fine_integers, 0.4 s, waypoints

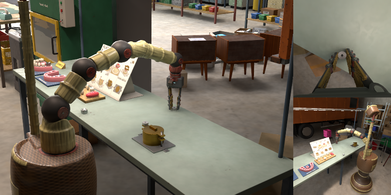R 793 206 886, -1 0 -100, -67 74 1, 29. Base. Camera -428 -1745 1786, 44 83 -35, 88 -47 0
79305,20558,88578,11358,-29247,-61,2900,0,0,0

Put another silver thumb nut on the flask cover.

78408,19503,97428,12188,-28928,-37,1919,7,-7,-2
